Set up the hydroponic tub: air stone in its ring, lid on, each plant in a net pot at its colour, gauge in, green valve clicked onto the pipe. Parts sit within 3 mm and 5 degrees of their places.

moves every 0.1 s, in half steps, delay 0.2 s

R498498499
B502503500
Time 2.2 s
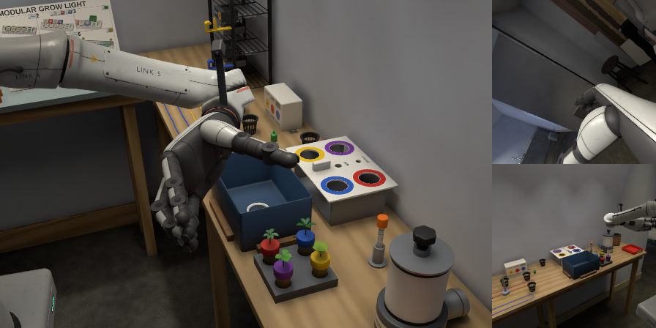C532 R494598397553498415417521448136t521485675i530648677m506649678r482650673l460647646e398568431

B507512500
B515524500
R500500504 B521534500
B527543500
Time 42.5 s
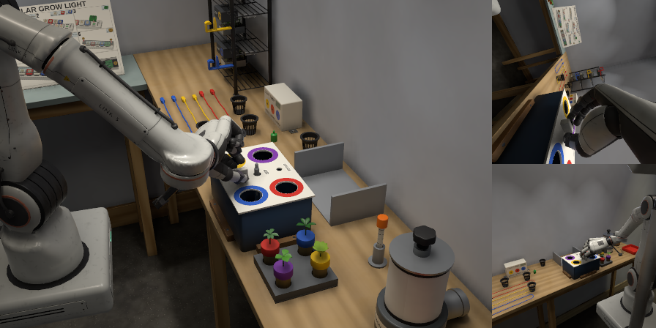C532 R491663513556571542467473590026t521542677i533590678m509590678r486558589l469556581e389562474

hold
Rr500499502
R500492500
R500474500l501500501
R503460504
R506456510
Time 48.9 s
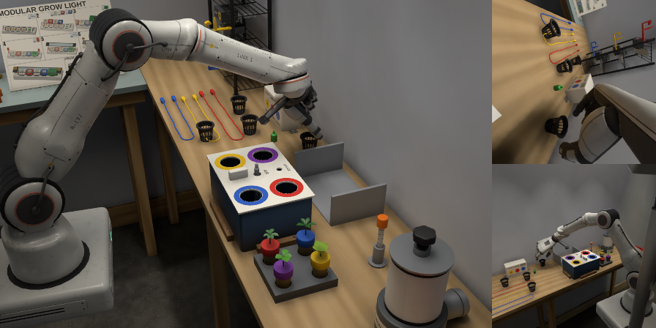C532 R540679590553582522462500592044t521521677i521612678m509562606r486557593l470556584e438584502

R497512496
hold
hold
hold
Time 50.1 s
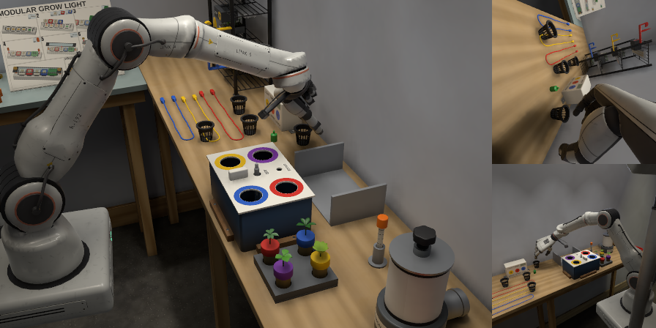C532 R539673592553582523461500592048t521519677i521614678m509562606r486557593l470556584e437583501

R488498543500494500500
R491512525500496500500
R495518509
R497512501
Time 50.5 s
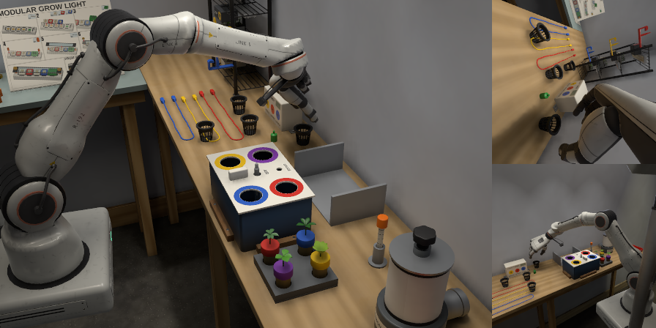C532 R536671603552582524457501590048t521519677i521614678m509562606r486557593l470556584e438585505

hold
hold
hold
hold
R499512497t500504500i500497500
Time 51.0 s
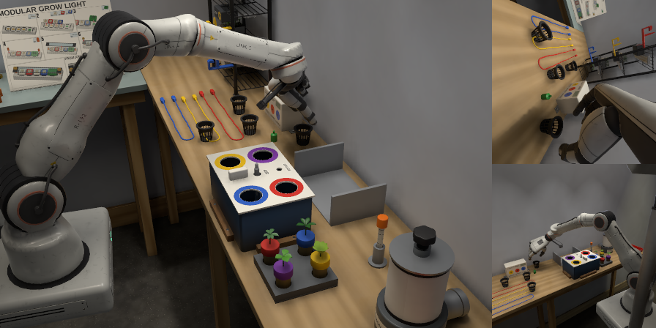C532 R536673603552582525456500590048t521519677i521614678m509562606r486557593l470556584e438586507

R499526497503500499500t500510499i501491499m500500497r500500498l500500498
R499536497t500505500i501497500m500500499r499500500l501500500
R499536497t500498500i500502500m500500501r500500501
R499532497m500500502
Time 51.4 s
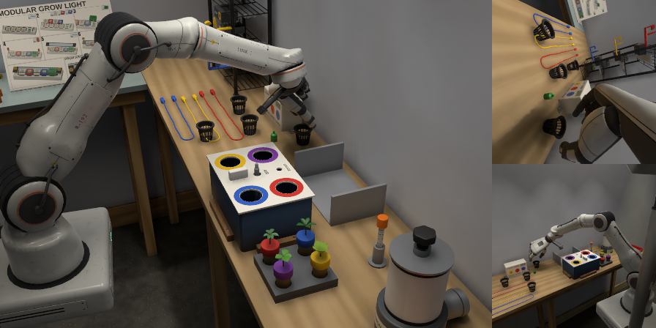C532 R536679603552582525456500590038t521526676i522608678m509562604r486557592l470556583e440587507

R497524496l500500501
R497514496
hold
R498496499
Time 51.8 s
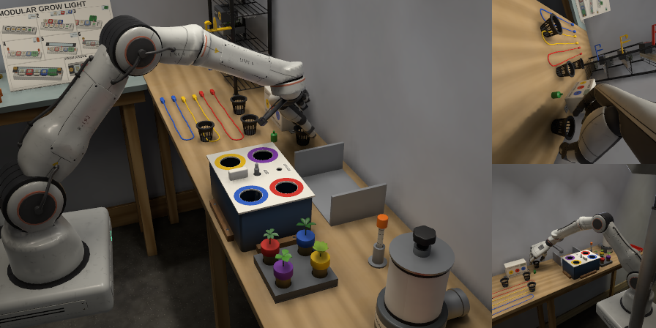C532 R536685603552582526456500590045t521521677i521612678m509562606r486557594l470556585e441588508

hold
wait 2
Rt500507500i500495500
hold
Ri500495500
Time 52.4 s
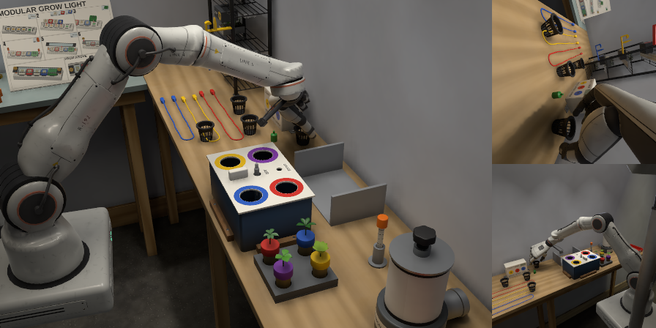C532 R536685603552582526456500590045t521521677i521612678m509562606r486557594l470556585e441589508

Rt500505500i500495500
Rt500504500i500495500
Rt500504500i500495500
Rt500505500i500495500
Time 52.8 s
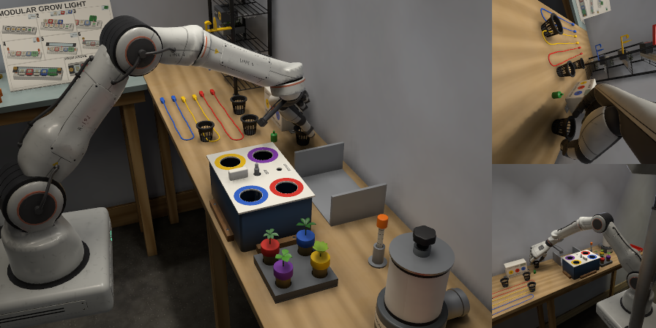C532 R536685603552582526456500590035t521528677i521606678m509562606r486557594l470556585e441589508

Rt500501500i500499500
Rt500505499i500495499m500500498r500500498l500500498
Rt501508498i501491498m500499495r500500496l501500496
R499490497t501510498i501490498r500500496
R499474497t501510498i501490498m500500495r500500496l501501496
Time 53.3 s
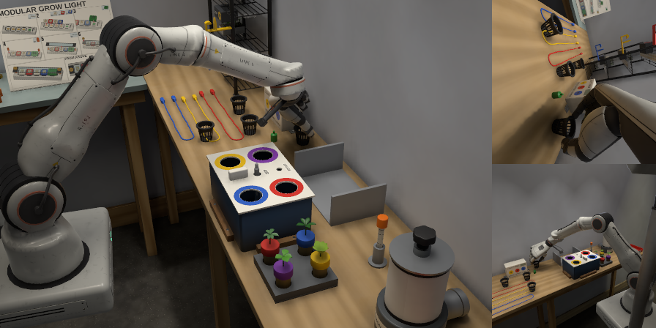C532 R536685603552582526456500590030t521531677i521603678m509562605r486557594l470556585e441589508

R497454494m500500495r500500496l501501496
R491440484500502500500i501491499r500500496
R484428471m500500496r500501496l500501497
R479418459500504500500m500500496r500501496l500501497
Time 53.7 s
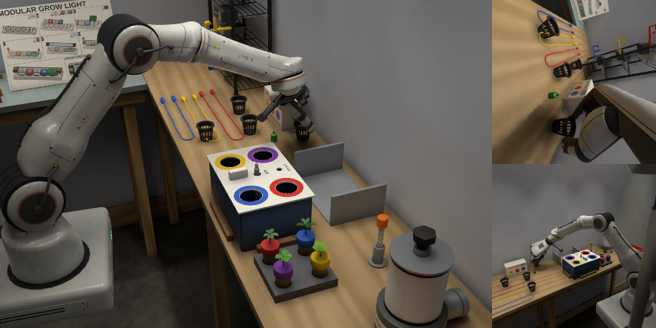C532 R536680603552582526456500590028t522532676i522602678m509561598r486557588l470556579e440587507

R475414450499504502500
R474414447499504502500i501490498m500500496r499501496l500501497
R473420442499506502500
R468428434499506502500m500501497r499501497l500501498
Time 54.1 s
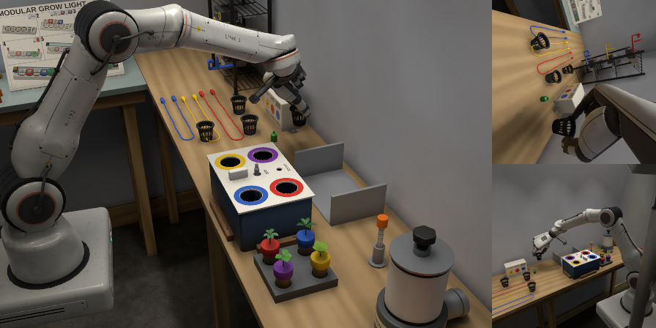C532 R532663595553581525459499591028t522532676i522602678m509561593r487558584l470558576e431578500

R463442423497506501500
R460462414497508501500m500502499r500502499l500501499
R456480410499510502500
R454492409499510502500
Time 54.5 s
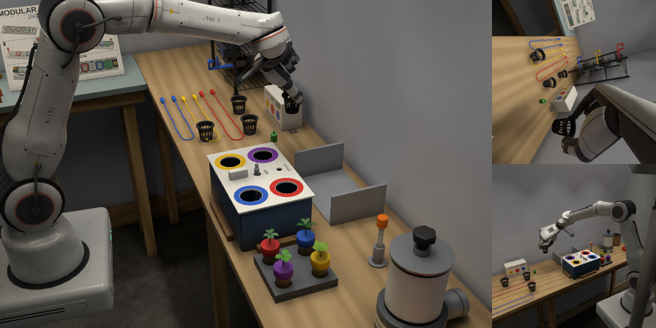C532 R525648581554581522463499593028t522532676i522601678m509562590r486559580l469559573e418569490

R453498406497510501500
R455504407497508501500
R456506410497508501500
R457508415496508503500
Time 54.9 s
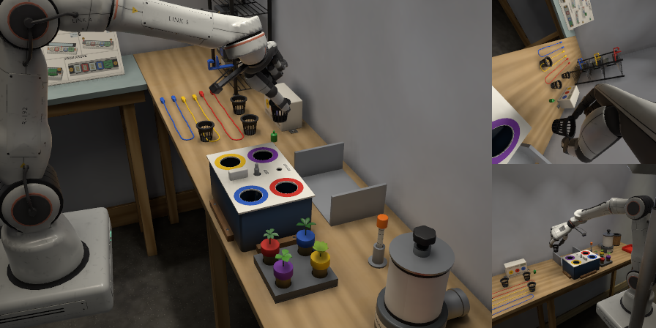C532 R516645561555581519469499595029t522532676i522601678m509564590r486560580l469560572e403564480

R464510428498508504500
R474512447
R484516466497504501500
R492524482
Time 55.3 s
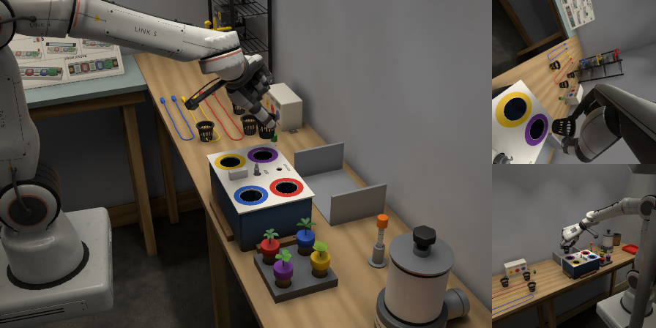C532 R507646543556581516475499597029t522532676i522601678m509564590r486560580l469560572e389562474

R498522492
R499512497
hold
hold
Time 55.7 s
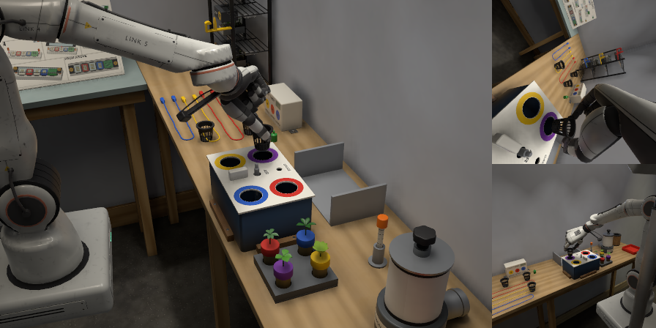C532 R505651539556582514476500597029t522532676i522601678m509564590r486560580l469560572e387562474

hold
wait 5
R500500500
hold
hold
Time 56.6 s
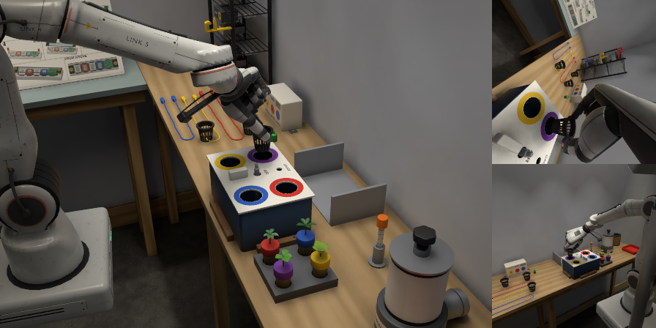C532 R505651539556582514476500597029t522532676i522601678m509564590r486560580l469560572e387562474

hold
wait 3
R498510499
R500522500
R500528500
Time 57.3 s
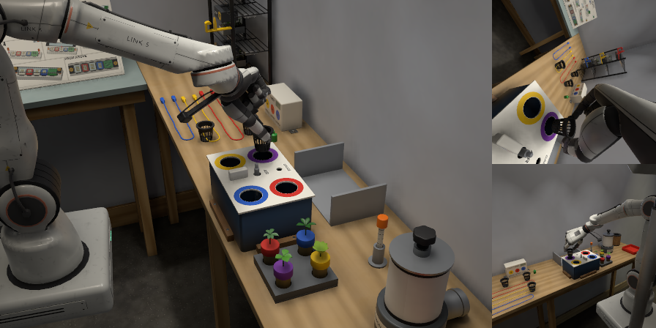C532 R505652539556582514476500597029t522532676i522601678m509564590r486560580l469560572e387562474

R499530497
R499532497
R499532497
R498532499
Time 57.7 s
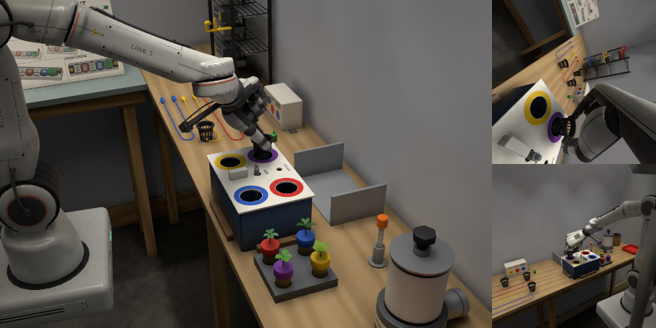C532 R505659539556582514476500597029t522532676i522601678m509564590r486560580l469560572e390562475

R498526499
R499514497
hold
hold
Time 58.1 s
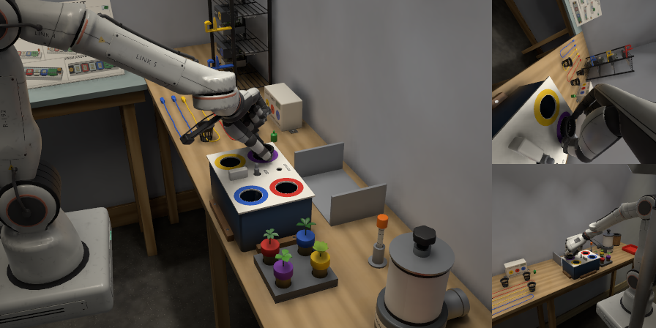C532 R505665539556582514476500597029t522532676i522601678m509564590r486560580l469560572e393562475

hold
Rt501507499i501493499r500501499
Rt500502500i500498500
Rt500499500i500501500r500499500
Rt500499500i500501500r500499500
Rt500498500i500502500
Rt500498500i500502500
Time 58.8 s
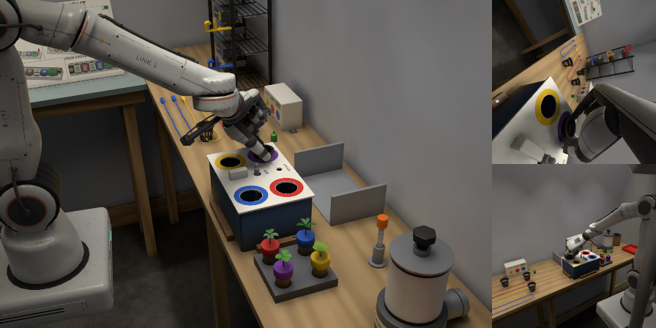C532 R505665539556582514476500597031t522531677i521603678m509564590r486560580l469560572e393562475

Rt500494500i500505500m500499502r500500502l500499502
Rm500499508r500499505
Rm500499508l501497507
Rm500500509r500498509l502496506
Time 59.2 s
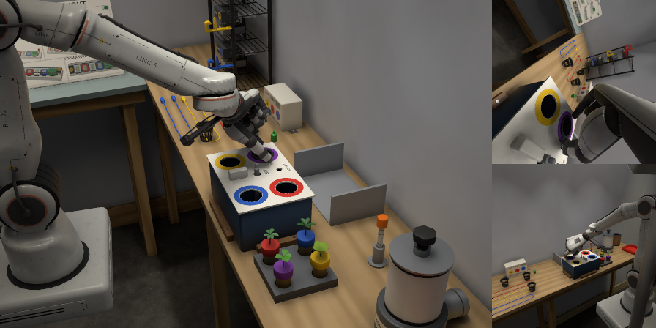C532 R505665539556582514476500597035t521528677i521606678m509563590r486560580l469559573e393562475

Rm500500508l501498507
Rm500500507r500499506l501499506
hold
Rr499500503
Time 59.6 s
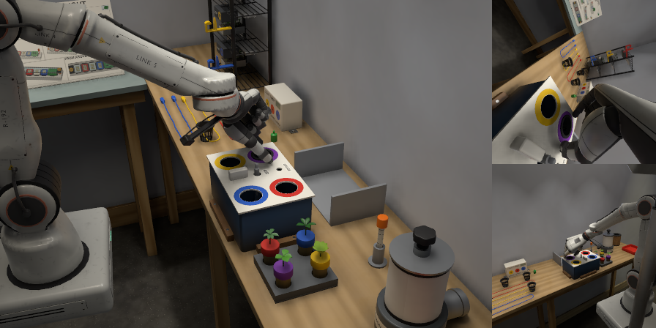C532 R505665539556582514476500597040t522524677i521609678m509562601r486557589l470555580e393562475

hold
R498496499t500498500i500502500
R497484501t500497500i500503500
R498472504i500503500
R491472516499496502500
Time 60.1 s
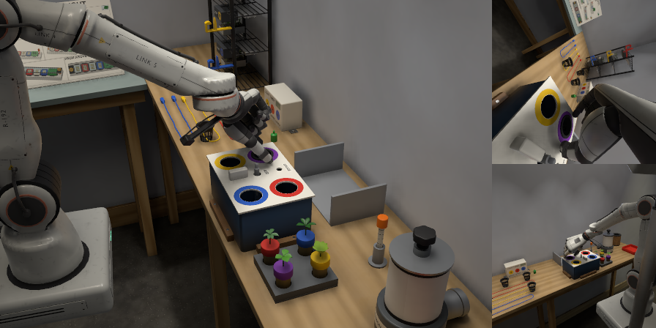C532 R505665539556582514476500597041t522524677i521609678m509562605r486557593l470555585e393562475

R481480531499492502500
R469486552500488500500
R460488569500484500500
R454490580502482501500
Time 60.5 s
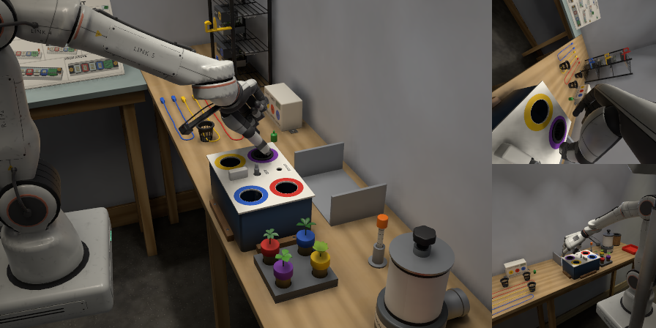C532 R503660543555582515474500596044t522521677i521612678m509562605r486557593l470555585e391562475

R451492585501482503500
R451494585501480503500
R451496585502478501500
R451498585502478501500
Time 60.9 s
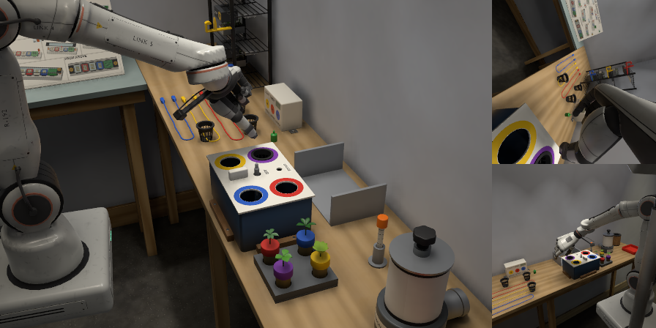C532 R492658563552583521460501592044t522521677i521612678m509562605r486557594l470555585e392562476

R451500585502478501500
R450504587504478502500
R451510585503478504500
R452518583501480503500
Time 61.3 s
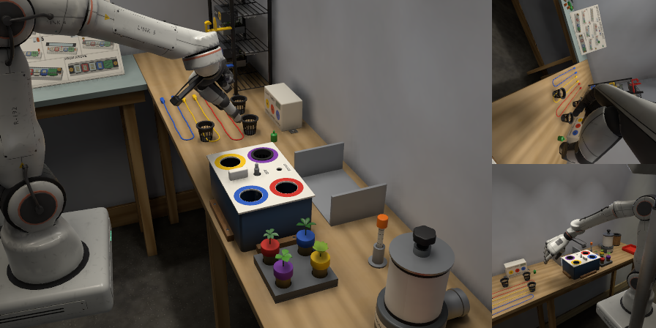C532 R481658582548583529446502584044t522521677i521612678m509562605r486557594l470555585e397563481

R455526582502482501500
R456530576504482502500
R460532569504482502500
R468532553502486501500
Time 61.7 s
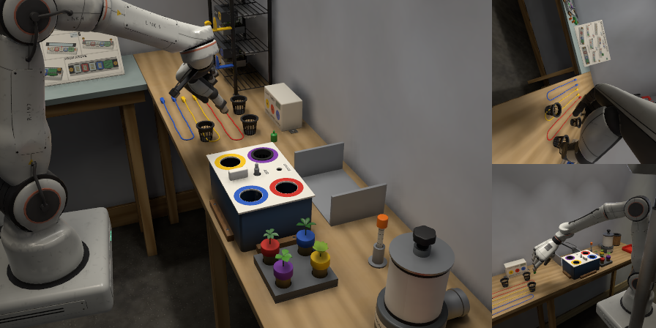C532 R472662599543584534436502577044t522521677i521612678m509562605r486557594l470555585e401564488

R478532536502490501500
R489532517
R498532504
R499520497
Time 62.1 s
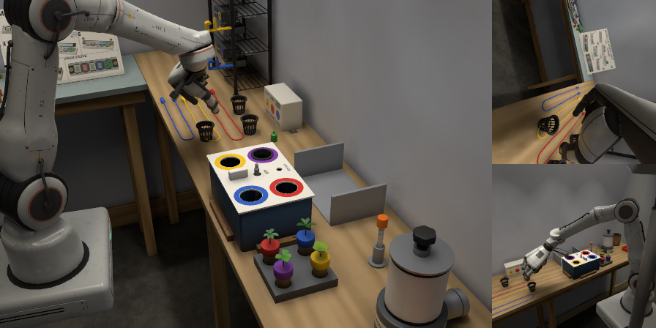C532 R464669612538584538428501570044t522521677i521612678m509562605r486557594l470555585e406567496

hold
R499498497
hold
hold
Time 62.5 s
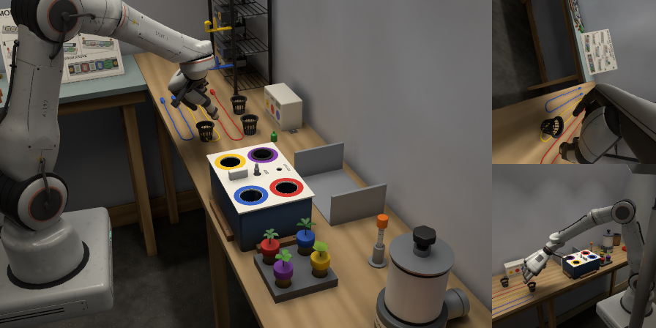C532 R464673613538584539428500569044t522521677i521612678m509562605r486557594l470555585e408568498

hold
R501512498
R500526500502500501500
R500536500
R499536497
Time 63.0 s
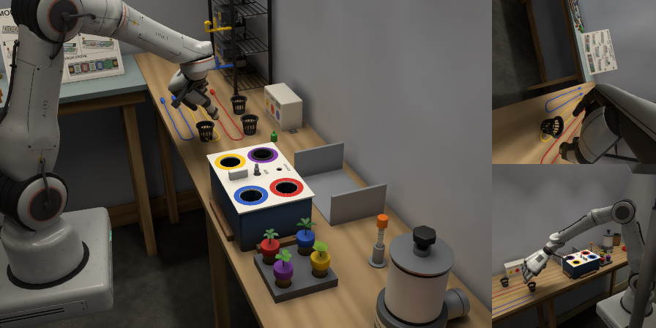C532 R464676613538584539428500569044t522521677i521612678m509562605r486557594l470555585e409569499

R499532497
R499526497
R499514497
hold
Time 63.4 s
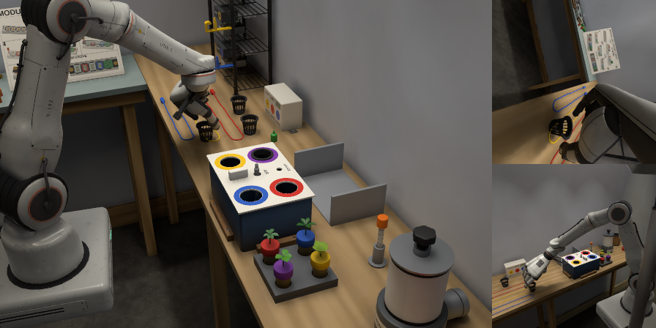C532 R464683613537584539428500569044t522521677i521612678m509562605r486557594l470555585e411570502

hold
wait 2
Rt500507500i500495500
hold
Ri500495500
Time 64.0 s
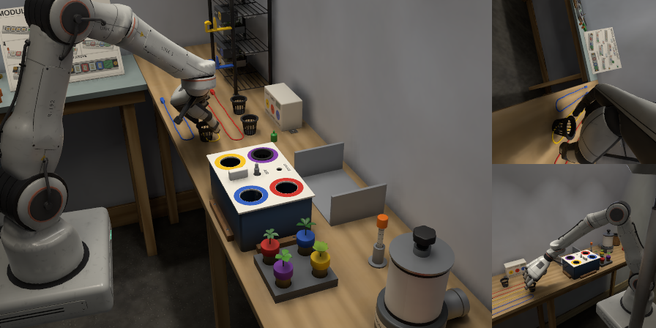C532 R464685613538584540428500569044t522521677i521612678m509562605r486557594l470555585e412570503

Rt500504500i500495500
Rt500504500i500495500
Rt500504500i500495500
Rt500504500i500495500
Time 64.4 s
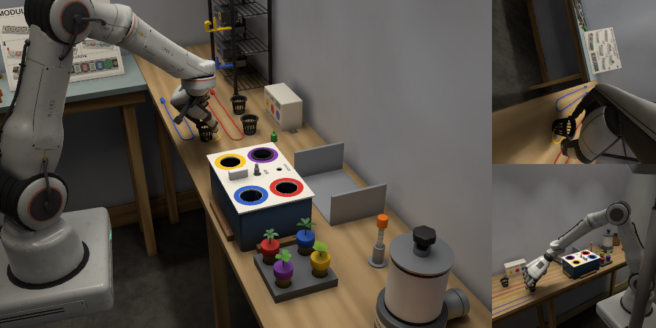C532 R464685613538584540428500569033t522529677i522605678m509562605r486557594l470555585e412570503

Rt500502500i500498500
Rt500505499i500494499m500500497r500500498l500501498
Rt501509498i501491498m500499495r500500496l501500496
R499488497i501491498r500500496l501501496
R499472497t501511498i501490498m500500495r500500496l501501496
R502456492500502500500m500500495r500501496l501501496
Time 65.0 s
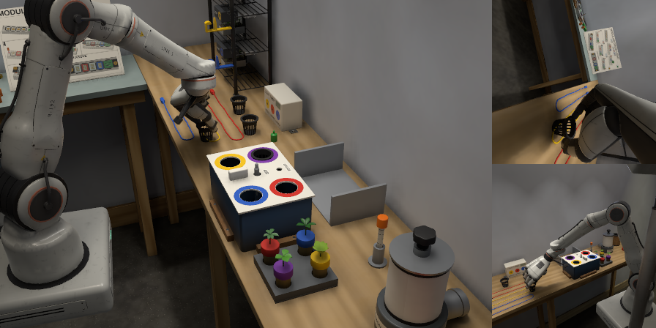C532 R464685613538584540428499569029t522531677i521602678m509562602r486557592l470556583e412570503

R509444480500504500500r500501496
R517434464500508500500m500500496r500501496l500501497
R525430445500512500500m500500496r500501496l500501497
R528428436500514500500
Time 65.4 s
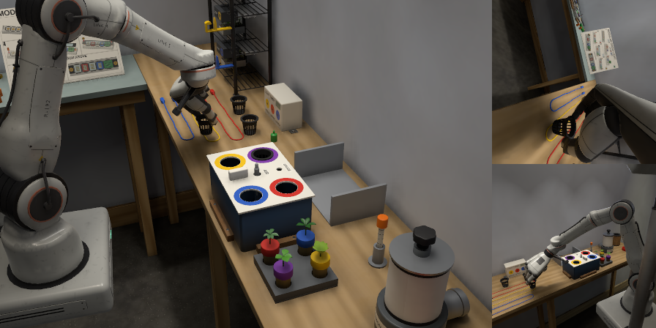C532 R465676611538584539429500570028t522532676i521601678m509562596r486558586l470557578e409568498

R530428432500516500500m500501496r500501496l500501497
R531426430497516501500
R531426430497516501500
R534432430498516499500m500501498r499502499l500501499
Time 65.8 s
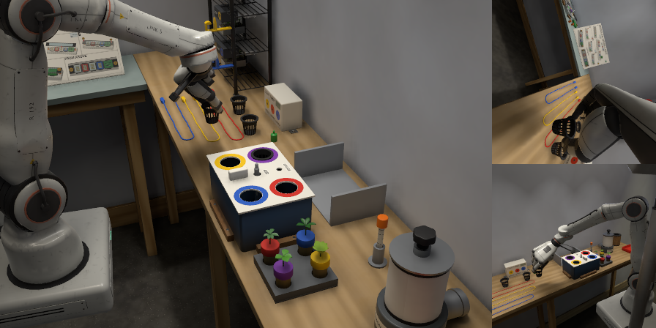C532 R472659596542583535438499578029t522532676i521601678m509562591r486559581l469558574e399563484

R536440422498516499500
R539454416497518501500
R542468411497522501500
R544482408498522499500
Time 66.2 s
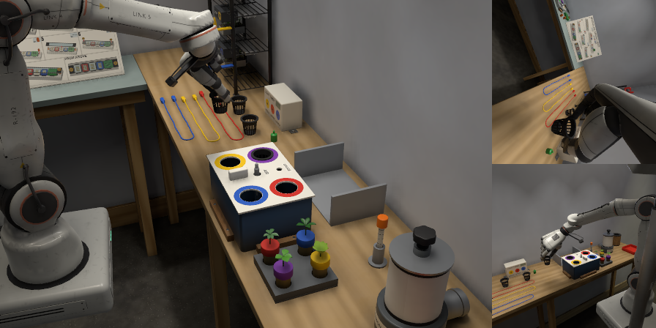C532 R479646582546584531446499584029t522532676i521601678m509563589r486560580l469559573e392562477

R546492404498522499500
R546500404497522501500
R547502405497522501500
R545502406496522498500
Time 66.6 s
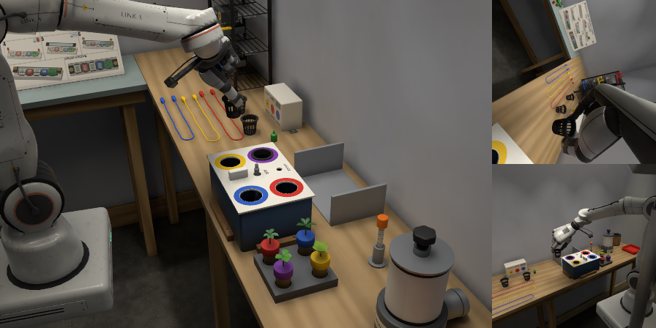C532 R489641562550584523460498591029t522532676i521601678m509564589r485560580l469560573e385562473

R545502406496524498500
R545504406498524499500
R547506405497522501500
R546508407496522500500
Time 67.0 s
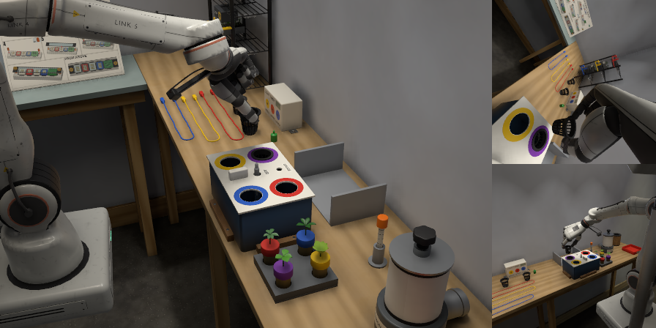C532 R499642541553584515475499597029t522532676i521601678m509564589r485560580l469560573e382562472

R545510406496522498500
R543512409498520499500
R542512416497520501500
R534514430497518501500
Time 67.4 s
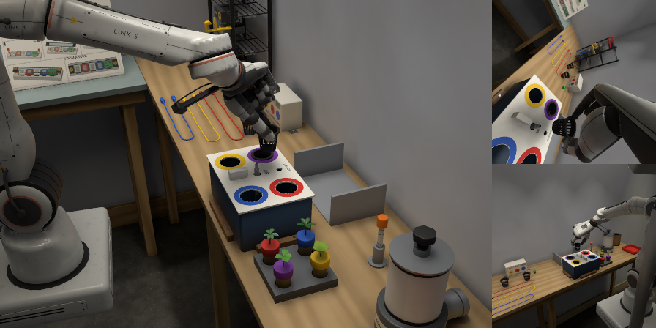C532 R509643521554584506491499600029t522532676i521601678m509564589r485560580l469560573e382562473

R524516447496512498500
R515522469496508498500
R505528487
R500526496
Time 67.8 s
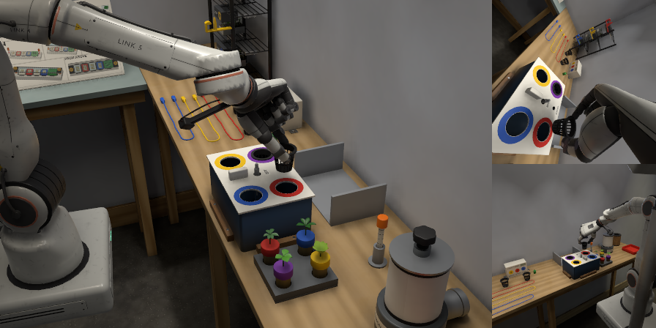C532 R516646505554584500502499600029t522532676i521601678m509564589r485560580l469560573e386562474

R498514499
hold
hold
hold
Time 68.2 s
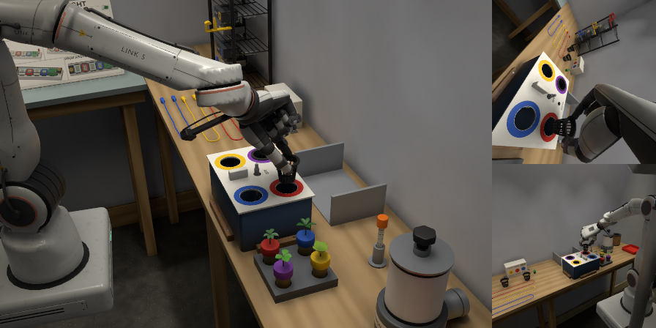C532 R517651503554584498504500600029t522532676i521601678m509564589r485560580l469560573e388562474

hold
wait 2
R498510499
R498522499t499510499r500501499
R498530499
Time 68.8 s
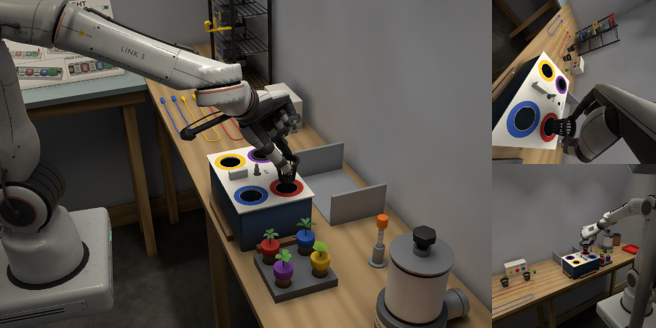C532 R517652503554584497504500600029t522532676i521601678m509564589r485560580l469560573e388562474

R499532497
R499534497
R498536499
R498534499
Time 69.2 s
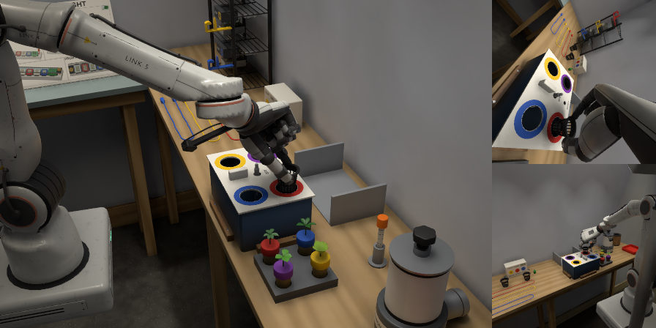C532 R517659503554584497504500600029t520532677i521601678m509564589r486561579l469560572e391562474

R498528499t502510498
R498514499
R498504499
hold
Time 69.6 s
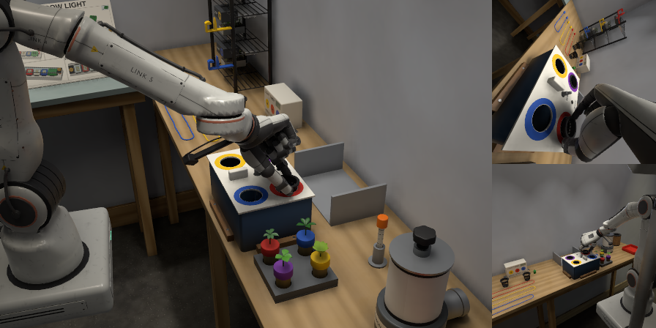C532 R517665503554584497504500600029t521532677i521601678m509564589r486561579l469560572e393562474

hold
Rt500505499i500495499
Rt501500500i500499500
Rt500499500i500501500
Rt500498500i500502500
Rt500498500i500502500
Rt500497500i500502500
Rt500494500i500505500m500499506r500498505l501497503
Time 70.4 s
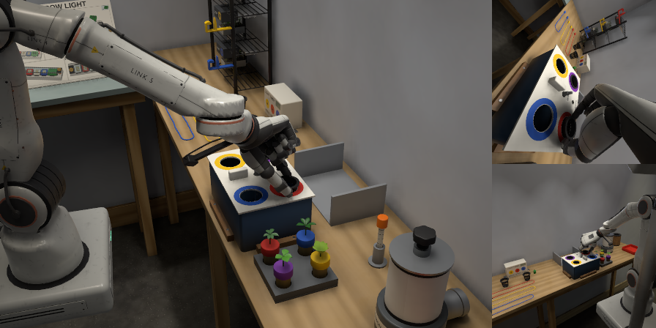C532 R517665503554584497504500600033t521530677i521604678m509564589r486561579l469560572e393562474

Rm500499508l500498504
Rm500501510r500498510l501497508
Rm500500509r500498507l501499505
Rm500499508r500500505
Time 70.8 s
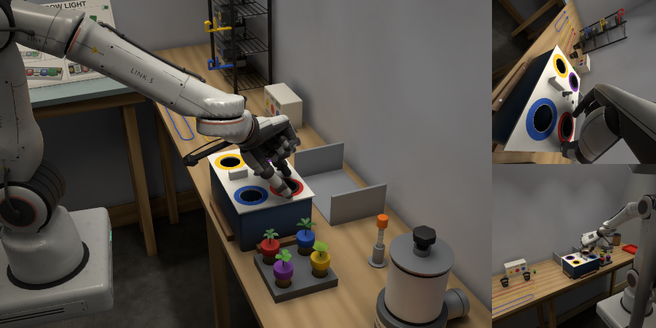C532 R517665503554584497504500600040t521524677i521609678m509562595r486559584l469557576e393562474

Rr500500503l501500502
Rm500499503r500500503l500500502
Rl500500502
Rr500499502l500500503
R500490500t500497500i500503500
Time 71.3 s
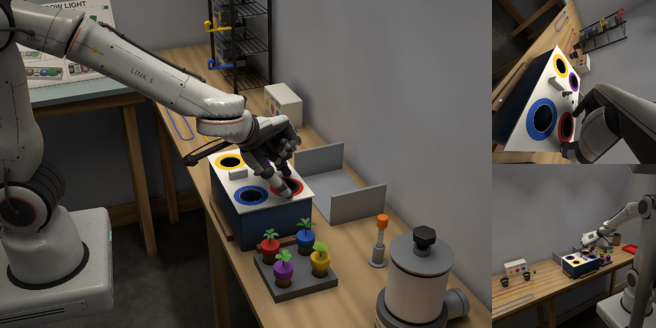C532 R517665503554584497504500600040t521524677i521609678m509561605r486558592l469556582e393562474

R500474500
R497466510500498500500l501499501
R493472526500496500500
R490480547500492500500
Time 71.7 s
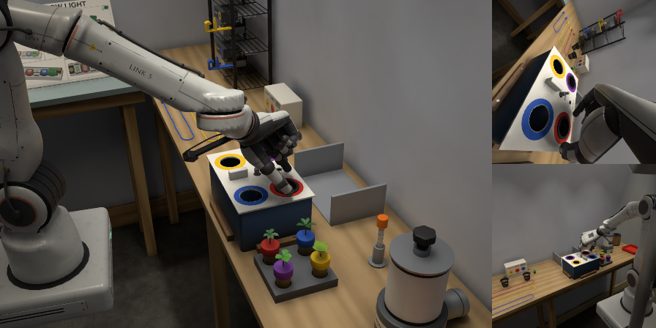C532 R517662503554584498504500600044t521521677i521612678m509561605r486557593l469556584e392562474

R488486568500486500500
R485490585500484500500
R482490595502484501500
R483488598503482499500
